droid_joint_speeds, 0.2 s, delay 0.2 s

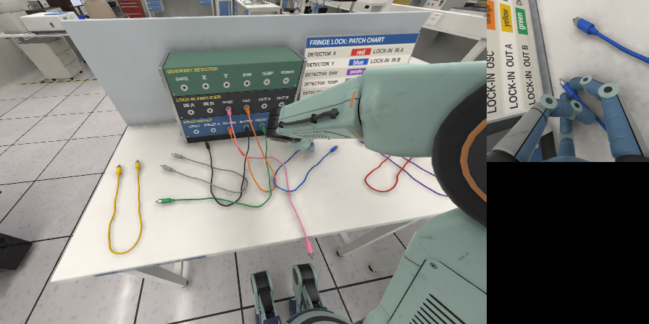R joints -8 2 114 -69 51 -67, 511 -109 874, 41 -65 -64, -34 54 -77, 23, tips 0 29 108, 14 4 145, -14 4 145. Torso joints 36. Base. Head -9 49. Camera 95 199 1276, 65 -10 -75, -15 -99 0

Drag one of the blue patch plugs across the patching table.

[0.00, 0.00, 0.00, 0.00, 0.00, 0.00, 0.69, 0.000, 0.000, 0.000, 0.019, 0.018, 0.006, -0.019, 0.018, 0.005, 0.000, 0.000, 0.000, 0.00, 0.00, 0.00]
